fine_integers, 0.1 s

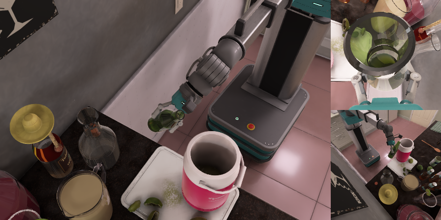R 959 -17 256, 76 -26 -59, 17 -81 57, 52. Camera 1318 287 980, -45 -37 -82, -62 79 -1
95899,-1698,25627,23853,5472,10478,5198

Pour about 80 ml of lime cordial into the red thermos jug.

95946,-275,26496,22498,6060,9686,4233
